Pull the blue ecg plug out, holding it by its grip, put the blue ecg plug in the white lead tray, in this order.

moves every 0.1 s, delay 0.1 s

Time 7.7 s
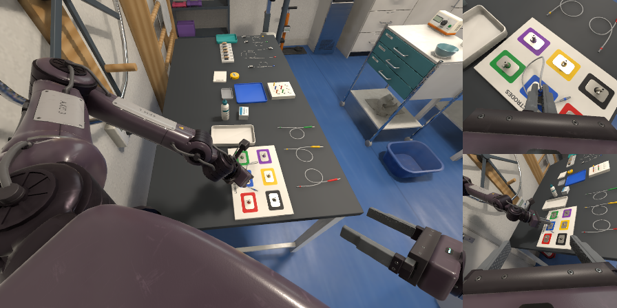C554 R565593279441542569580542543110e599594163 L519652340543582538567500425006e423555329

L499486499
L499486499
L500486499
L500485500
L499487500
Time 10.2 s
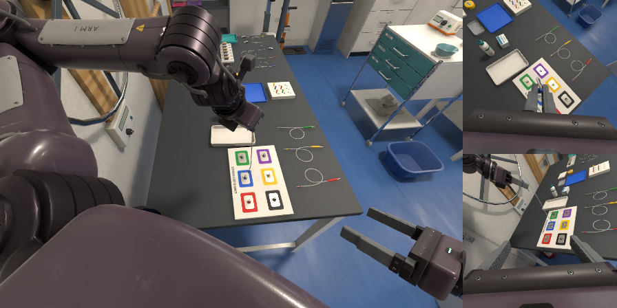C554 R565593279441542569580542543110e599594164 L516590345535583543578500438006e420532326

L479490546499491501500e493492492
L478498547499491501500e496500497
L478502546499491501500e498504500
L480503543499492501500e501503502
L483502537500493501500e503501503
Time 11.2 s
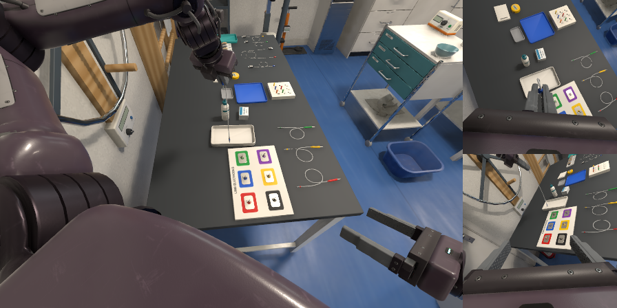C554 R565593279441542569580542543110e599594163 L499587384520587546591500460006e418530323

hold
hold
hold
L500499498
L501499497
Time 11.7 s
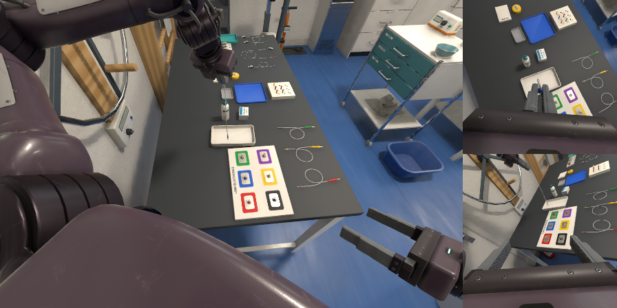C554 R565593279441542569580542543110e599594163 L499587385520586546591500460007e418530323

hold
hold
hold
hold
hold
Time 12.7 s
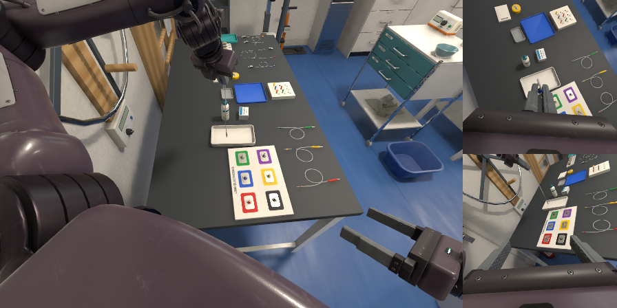C554 R565593279441542569580542543110e599594163 L499587384520586546591500460007e418530323

hold
hold
hold
hold
hold
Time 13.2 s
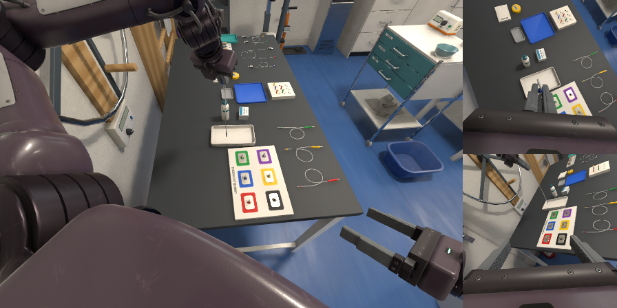C554 R565593279441542569580542543110e599594163 L499587384520586546591500460007e418530323

L500500499500499500509
L502504499
L504509499
L509517500500499500500
L514525500500498500500
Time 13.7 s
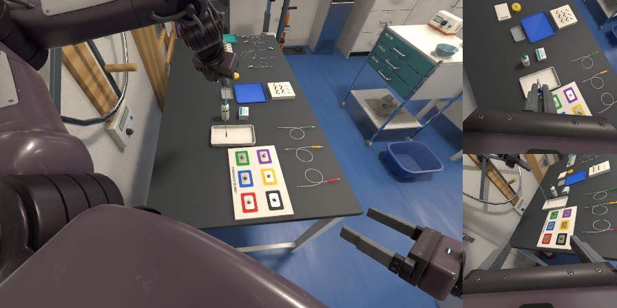C554 R565593279441542569580542543110e599594163 L500589384520587546592500460007e419530324

L518532499500497500500
L520536499500496500500e524501513
L521538500500496500500e528502514
L520539500499497500500e528507514
L513540499499497500500e523512512
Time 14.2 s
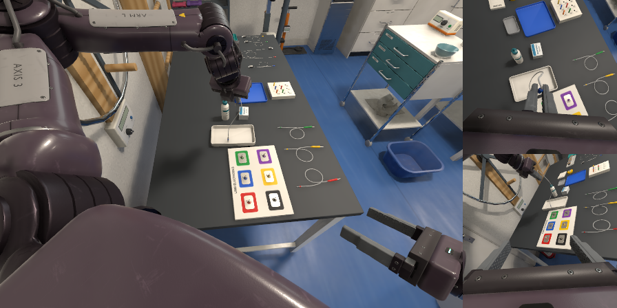C554 R565593279441542569580542543110e599594163 L511609385516587546594500467007e433532331

L505541500500497500500e517513509
L492540500500497499500e506514505
L481538500500497499500
L473534500500497500500
L469532500499497500500e481521495
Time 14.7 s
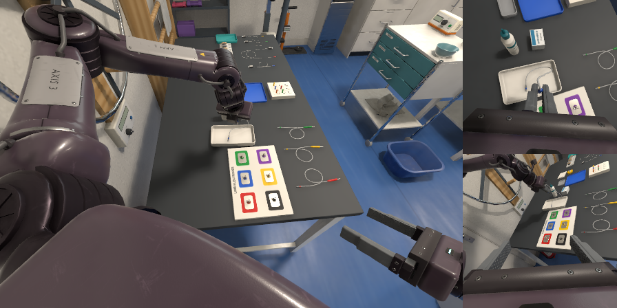C554 R565593278441542569580542543110e599594163 L509632385513588546596500472007e433539333

L469531500499497500500
L470530501500497500500
L478526500
L486523499500499500500
L493520500e500514499
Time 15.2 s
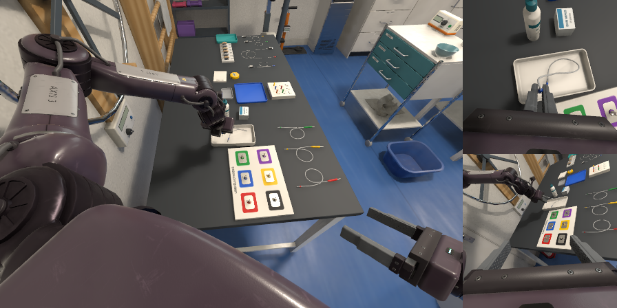C554 R565593279441542569580542543110e599594163 L494648386511588546597500477007e427547331

L498518502
L500514504
L503509507
L502507508
L502506507500500500509
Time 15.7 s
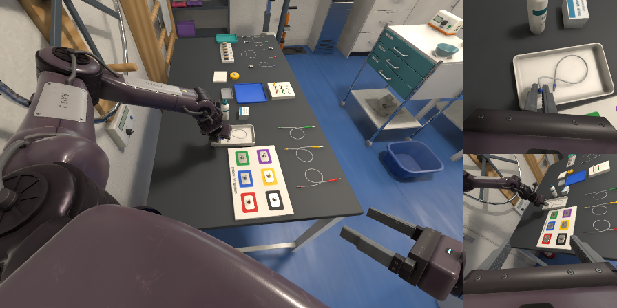C554 R565593279441542569580542543110e599594163 L494657389511588546597500477008e429552332

L501507507
L501507507
hold
hold
hold
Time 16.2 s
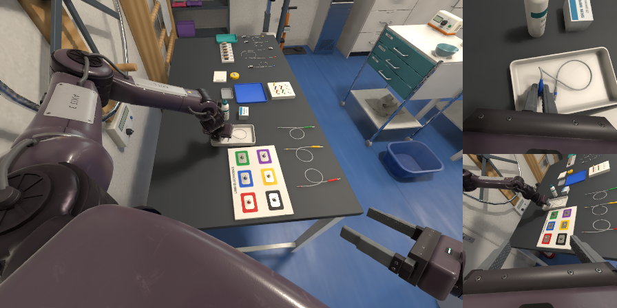C554 R565593279441542569580542543110e599594163 L495659392511588546597500477008e432553333

hold
hold
L500499500
hold
hold
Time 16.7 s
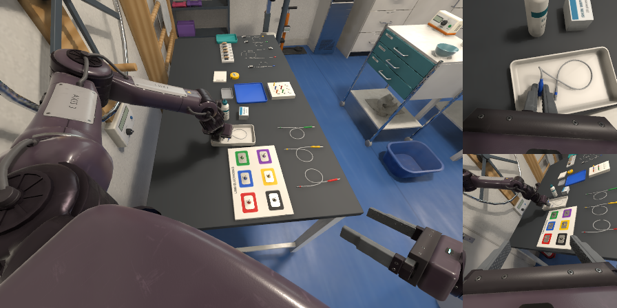C554 R565593279441542569580542543110e599594163 L495659392511588546597500477008e432553333

hold
L500499499500500500516
hold
hold
hold
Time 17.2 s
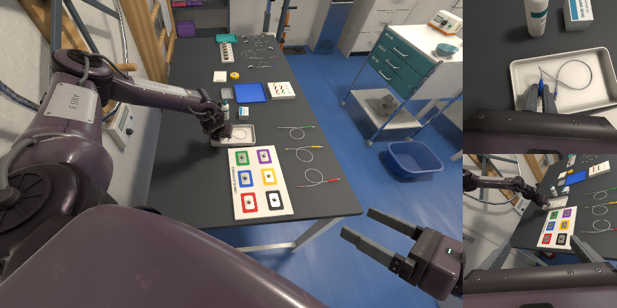C554 R565593279441542569580542543110e599594163 L495659392511588546597500477011e432553333

hold
hold
hold
L499497498
L499493496
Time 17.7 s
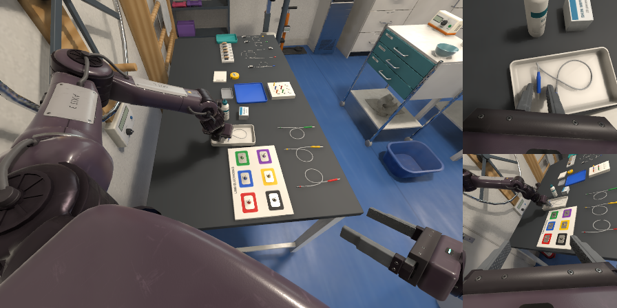C554 R565593279441542569580542543110e599594163 L495659392511588546597500477024e432553333

L498487494
L497481491500500500540
L497473486501500500540
L496467481503500500540
L495465477504500499540
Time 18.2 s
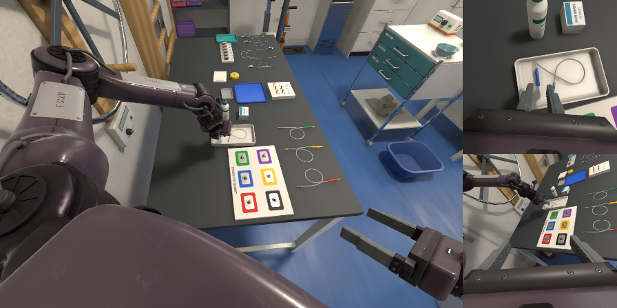C554 R565593279441542569580542543110e599594163 L493649387511588547597500477024e423549329

L494466476506500498540
L494471479506500499540
L495477482504500499528
L498483487503500499500
L499489492
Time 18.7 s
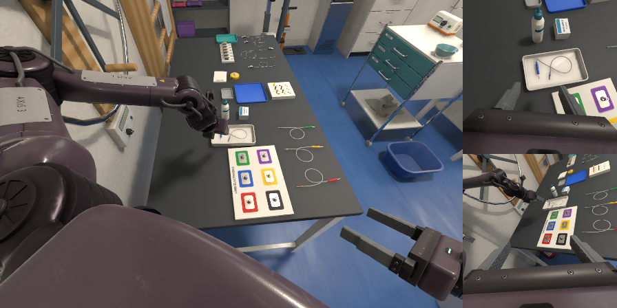C554 R565593279441542569580542543110e599594164 L491633376513583555597500477077e412547322

L499495496501500500500
hold
hold
hold
hold
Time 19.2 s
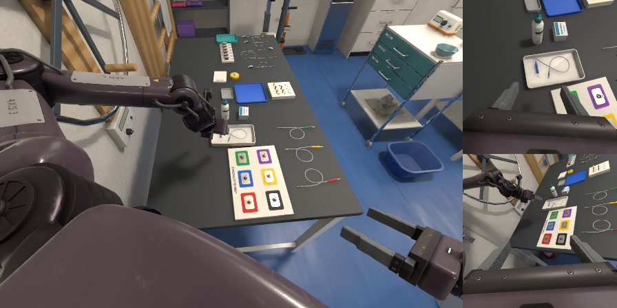C554 R566593279441542569580542543110e599594163 L491631375513582556597500477077e411547321

hold
hold
hold
hold
hold
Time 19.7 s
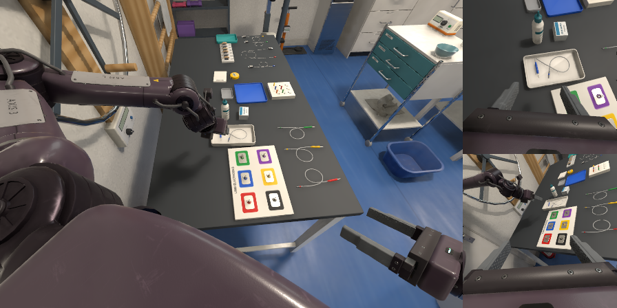C554 R565593279441542569580542543110e599594163 L491632375513582556597500477077e411547321

hold
hold
hold
hold
hold
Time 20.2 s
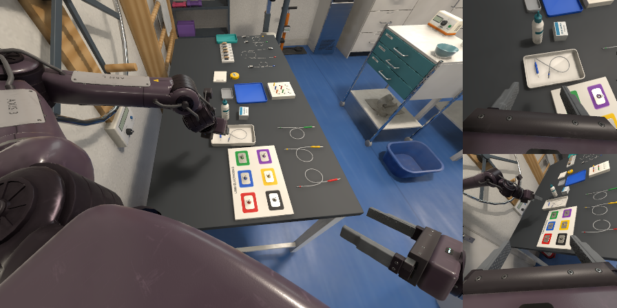C554 R565593279441542569580542543110e599594163 L491632375513582556597500477077e412547321

hold
hold
hold
hold
